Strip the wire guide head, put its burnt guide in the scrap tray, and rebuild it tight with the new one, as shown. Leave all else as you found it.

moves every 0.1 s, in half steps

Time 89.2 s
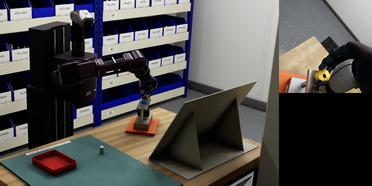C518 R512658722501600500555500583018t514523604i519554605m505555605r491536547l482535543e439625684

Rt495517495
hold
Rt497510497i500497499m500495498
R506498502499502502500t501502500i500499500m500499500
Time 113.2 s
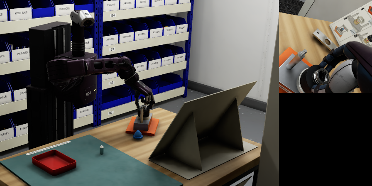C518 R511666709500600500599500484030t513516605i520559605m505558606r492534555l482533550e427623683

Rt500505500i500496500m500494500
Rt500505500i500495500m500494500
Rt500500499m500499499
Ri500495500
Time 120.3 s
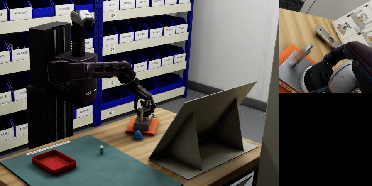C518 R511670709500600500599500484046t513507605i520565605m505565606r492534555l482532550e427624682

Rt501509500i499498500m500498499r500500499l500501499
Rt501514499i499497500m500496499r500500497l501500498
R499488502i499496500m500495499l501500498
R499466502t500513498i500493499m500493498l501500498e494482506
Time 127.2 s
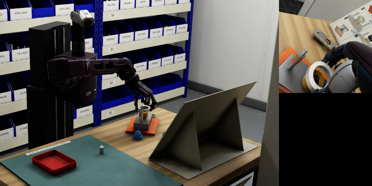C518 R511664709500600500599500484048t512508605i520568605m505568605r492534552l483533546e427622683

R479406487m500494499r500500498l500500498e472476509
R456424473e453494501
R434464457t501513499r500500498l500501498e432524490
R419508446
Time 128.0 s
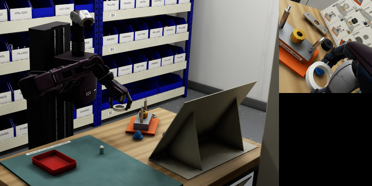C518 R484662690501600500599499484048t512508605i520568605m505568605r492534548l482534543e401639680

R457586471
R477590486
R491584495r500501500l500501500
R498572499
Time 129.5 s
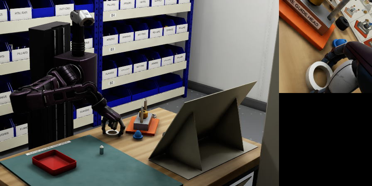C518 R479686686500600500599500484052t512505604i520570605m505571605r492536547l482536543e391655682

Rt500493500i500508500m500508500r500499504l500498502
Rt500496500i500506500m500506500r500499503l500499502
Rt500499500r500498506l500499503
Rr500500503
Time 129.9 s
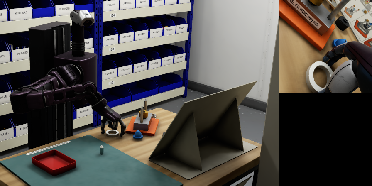C518 R479686686500600500599500484064t512501605i520577605m505577605r492534552l481534546e391655682

Rr500500503l501498503
R501494503500502500500r500500502l501498503
R503472503500510500500l501499503
R505446504500520500500r500500502
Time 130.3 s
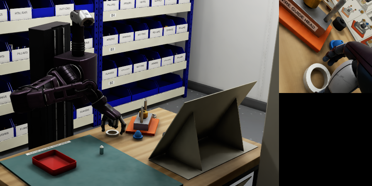C518 R479683687500600500598500479063t512501605i520577605m505577605r492534554l482532549e391654682

R515424511500530500500r500500501
R527412520500536500500
R544412532500540500500
R556422540499540502500e579394497
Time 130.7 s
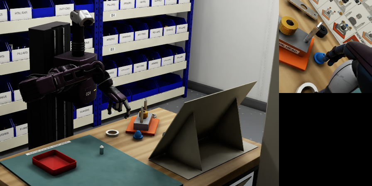C518 R486665691500600501589500454063t512501605i520577605m505577605r492534555l482532550e401642679

R565428547499542502500e582370515
R566434547500542500500e581364535
R568434550498542499500e583368553
R568438550498542499500e585382566
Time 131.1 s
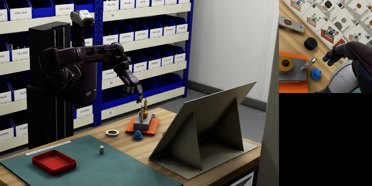C518 R500652701500600500571500430063t512501605i520577605m505577605r492534555l482532550e419614686

R570462551500542500500e589406570
R565492547501540498500e587428569
R544534532501540498500e571450559
R518564515500538500500e554474541
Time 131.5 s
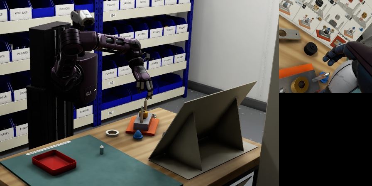C518 R511653709500600500548500412063t512501605i520577605m505577605r492534555l482532550e436598701

R503568505500528500500
R499556502500514500500
R499532502499506497500
hold
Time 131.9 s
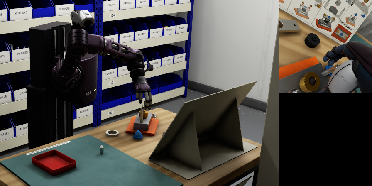C518 R511663709501600500538500408063t512501605i520577605m505577605r492534555l482532550e442598703

R499500504500500500500
hold
hold
R501520503t500505500i500495500m500495500
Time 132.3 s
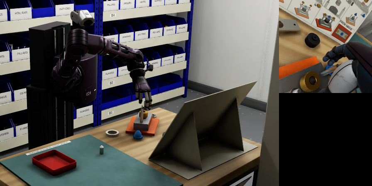C518 R511663709500600500538500408063t512501605i520577605m505577605r492534555l482532550e442598703

R501542503
R499544502i500495500m500495500
R499532502t500504500i500495500m500495500
R499516502t500504500i500495500m500495500
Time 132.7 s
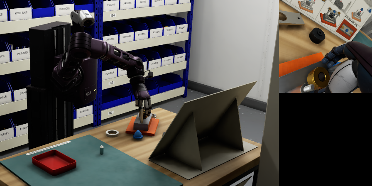C518 R511671709500600500538500408051t512507605i520570605m505570605r492534555l482532550e445601701

Rt500504500i500495500m500495500
R499500502t500504500i500495500m500495500
Rt500504500i500495500m500495500
Rt500504500i500495500m500495500
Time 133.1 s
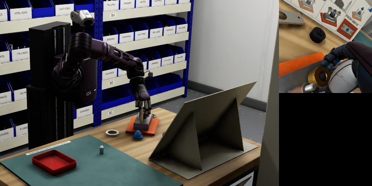C518 R511672709500600500538500408040t512512605i520564605m505564605r492534555l482532550e446602701

Rt500504500i500495500m500495500
Rt500504500i500495500m500495500
Rt500504500i500495500m500494500
Rt500505500i500495500m500494500
Rt501504499i500498499m500498499
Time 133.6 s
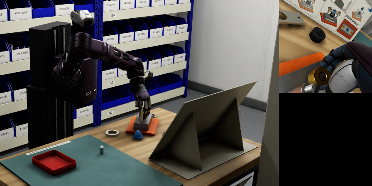C518 R511672709500600500538500408031t512515604i520559605m505559606r492534555l482533549e446602701

Rt501511498i499496499m500496498r500500498l500501499
Rt502517496i499493498m500493496l500500498
Rr500500498
Rt502517496i499491498m499491497r500500498l501500498
Rr500500498l501500498
Rr500500498
Rr500500498l500500498
hold
R501496503r499500498l500500498
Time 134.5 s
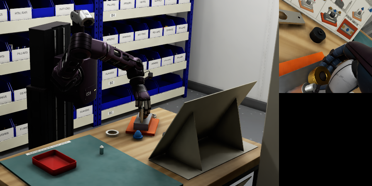C518 R511672709500600500538500408029t512516604i520558605m505558605r492534550l483533545e446602701

hold
Rr500501498l500501499
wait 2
R499496502498488499500t503524494i498488497m500488496r500501499l500501499
R499496502498470499500t503527492i498486496m500487495e475504485
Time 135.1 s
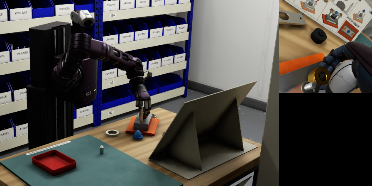C518 R511672709500600500544500410029t512517604i519558605m505557605r492535548l482534543e445602701

R501498503500436500500t503528492m500486495
R503498505502404501500t502528491i499485496m500487495l500501500e428568425
R500498506502388501500i499486496e422612406
R499498504501388498500e432616425
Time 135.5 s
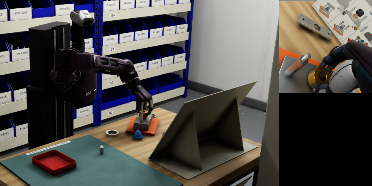C518 R511672709499600501590501457028t512517604i520558605m505558605r492536547l482535543e433614688

R499498502499390497500
R501498504498394499500
R501498504498394499500e491550482
R501498503500392500500
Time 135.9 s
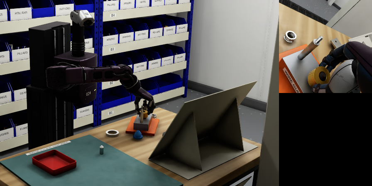C518 R511672709500600500595500531028t512517604i520558605m505557605r492536547l482535543e426628680

R499498502500388500500
R499498504500386500500
R499498504501416498500e545508504
R501498504500462500500
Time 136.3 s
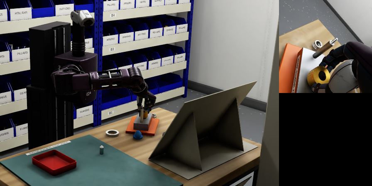C518 R511671709501600501556499583028t514517604i520558606m505557605r492536547l482535543e434634680

R499496504
R499498504499498502500
hold
hold
Rt500525493i498486496m500488496
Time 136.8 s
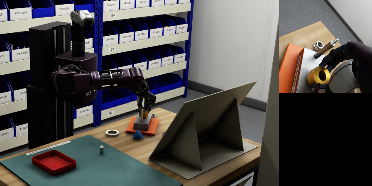C518 R511671709500600501555499584028t514517604i520558606m505557605r492536547l482535543e435633680

R499498502498504499500t500512498i499494499m500495499
R499498502498514499500t500499500i500501500m500501500
R499498502500530500500t500498500i500503500m500502500
R499498502500564500500t500496500i500505500m500504500
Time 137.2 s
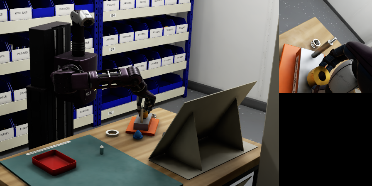C518 R511671709500600500568500574033t513514605i520560606m505560606r492536547l482535543e433633680

R499498502500594500500t501495499i500507499m500508499r500499502l500499501
R499498502500606500500t500497500i500505500r500499503l500498504e460468506
R499498502500608500500t499500500m500504500l500499503
R501498504500608500500t499502500r500499505l501498503
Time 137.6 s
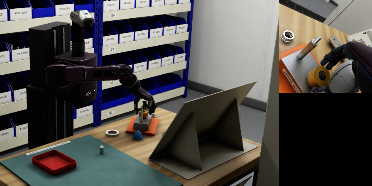C518 R511671709499600500600501508042t513511604i520566606m505567605r492535550l482534546e426627681

R501498503501608498500i500499500m500499500l501499504
R502500501500610500500t500501500r500499504
R502500501500612500500e565436540
R501500503500612500500e576406570
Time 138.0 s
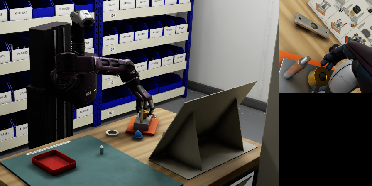C518 R511672709500600501576500435040t513513604i520565606m505566605r492533555l482533550e434617686

R499498504497610501500e580390596
R497496501497578501500e558422580
R498496499497536501500
hold
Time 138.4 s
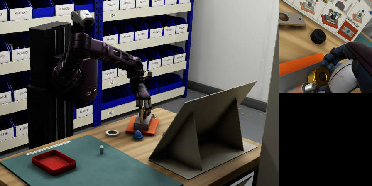C518 R511671709501600500540500408040t513513604i520565606m505566605r492533555l482533550e445602700

hold
R501500504
hold
R501500504
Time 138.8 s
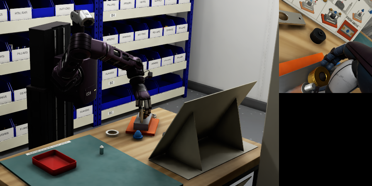C518 R511671709500600500540500408040t513513604i520565606m505566605r492533555l482533550e445602701

R501500504
hold
hold
hold
R499500502t500505500i500494500m500495500
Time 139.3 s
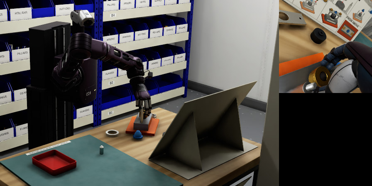C518 R511671709500600500540500408040t513513604i520565606m505566605r492533555l482533550e446602701

hold
R499500502500498500500i500494500m500495500
R499500502500494500500t500499500i500494500m500495500
R499500502500484500500t500501500i500498500m500499500
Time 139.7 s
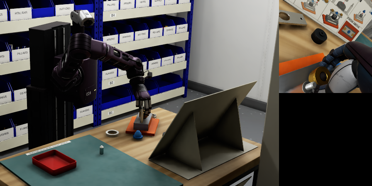C518 R511671709500600500543500410032t513515605i520559606m505560606r492533555l482533550e445602700

R499498504500472500500t500508499i499496499m500498499
R501498504500438500500t501515497i499494498m500496498r500500498l500500498
R501500504500408500500t501517496i499491497m500493497e432570427
R501498504501390498500i499492498r500500497e423606413
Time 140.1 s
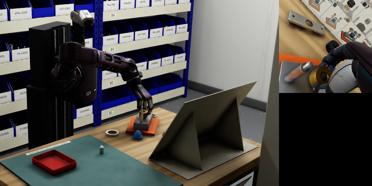C518 R511672710500600500581501441029t513518604i520558605m505561605r492533553l482533548e437609692

R499498502501388498500t501516496i499491498m500491497l501500498
R501498503500390500500r500500498
R501498503498392499500m501492498r500500498l501500498e469562473
R501498503501394498500e493568477
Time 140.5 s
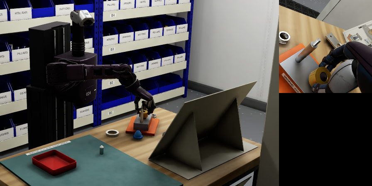C518 R511671710500600500599500516029t513517604i520557605m505559605r492533551l483533546e426625681

R501498503500392500500t500517496i499493498r500500498l500500498
R501498503500390500500
R501498503500390500500
R503498505503420499500r499501498l500501499e545508504
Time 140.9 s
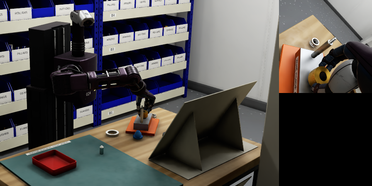C518 R511671709500600500561500579029t515517604i521558605m505559605r492533549l483533544e432634680

hold
R503498505500492500500
Rt497517496r500501499l500501499
hold
R501500503500500500500
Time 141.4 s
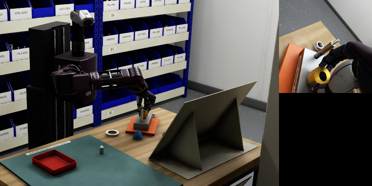C518 R511671709501600500555499583029t515517604i521558605m505559605r492535547l482534543e435634680

hold
hold
Rt497518495r500501500l500501500
Rt497517496m500494498
Rt498508498i499497499m500497499
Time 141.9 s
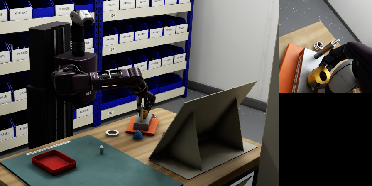C518 R510671709502600500555499583029t514517604i521558605m506559605r492535547l482535543e434634680

R503498505499502502500t500499500i500501500m500500499r500499500l500499500
R504498506499510504500t500497500i500502500m500502500
R503498505499522502500t500496500i500504500m500504500
R501500503499548502500t500497500i500504500m500505500
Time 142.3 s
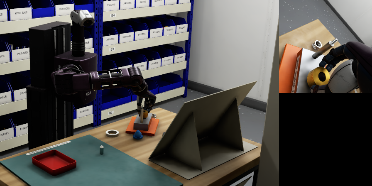C518 R511671710501600500561500579035t515513604i521560605m506561605r492534547l482534543e434634680

R499500502499582502500
R499498504500604500500t500499500e455472502
R499498504501610498500t499501500i500502500r500500503l501499502
R499498504500608500500i499502500r500499503l501499504
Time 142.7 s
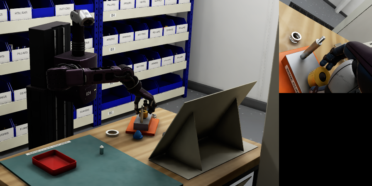C518 R511671709500600500597500524040t514512604i521564605m506565605r492534548l482534543e426629680

R501500503500610500500t499501500i499502500m500501501r500500506
R502498501500614500500t499500500r500500504e540450524
R502498501500616500500t499500500r500499503l500500501e559434539
R501498503500612500500r500500502l500500501e571408564
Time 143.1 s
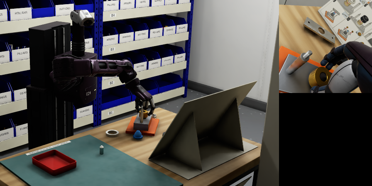C518 R511671709500600501585501448040t513513604i520565605m506566606r492534553l482533547e433619685

R499500504497614501500l500500501e580388594
R497498501497590501500l500500501e565408589
R498496499497548501500r500500501l500500501
Rl500500501
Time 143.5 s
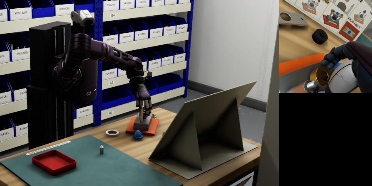C518 R511671710501600500541500409040t513513604i520565605m506566606r492534555l482533548e445602700

Rl500500501
Rl500500501
hold
Rt500505500i500495500m500494500
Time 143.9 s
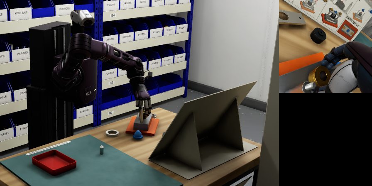C518 R511671709500600500540500408040t513513604i520565605m506566606r492533555l482533549e446602700

hold
Rt500505500i500495500m500494500
R501498503500498500500t500504500i500495500m500499499
R501498503500494500500t499500500i499500500m500498499
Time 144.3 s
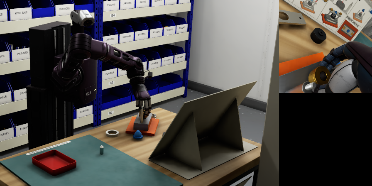C518 R511671709500600500540500409032t513516605i520560605m506561606r492533555l482533549e446602700

R499500502500486500500t500506499i499498500m500495499
R499500504500472500500t501512497i499496499m500493498r500500498l500500498
R499500504500438500500l501500498
R501500504500406500500t500512498i500494499m500492498r500500497e429568428
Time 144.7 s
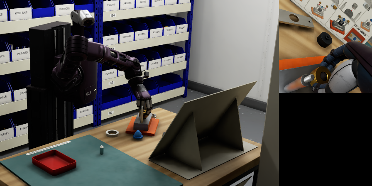C518 R511671709499600500561501421029t514518604i519559605m505561605r492533554l482533548e440605696

R499498504501392498500t499511498l501500498e426602418
R499498502501390498500r500500498
R501498503500390500500t499513498r500500498l500500498
R501498503500390500500t499516496i499494498m499491497r500500498l500500498e468566470
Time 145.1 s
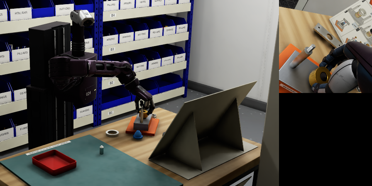C518 R511671710499600500599501486029t514518605i520558605m506560605r492533551l483533546e428622683

R501500503501390498500t499517496r499500498e492572474
R502500501501392498500r499500498l500500498
R502498501500390500500r500501498
R503498503500390500500
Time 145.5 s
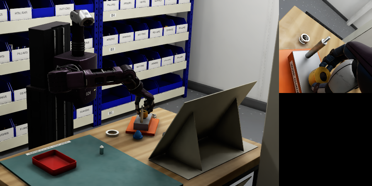C518 R510671710500600499580501560028t515518605i520558605m505559605r492533549l482533544e429633679

R503498503503424499500e545510504
R503498503503466499500
Rt495517496r499501499l500501500
R505498504499498502500
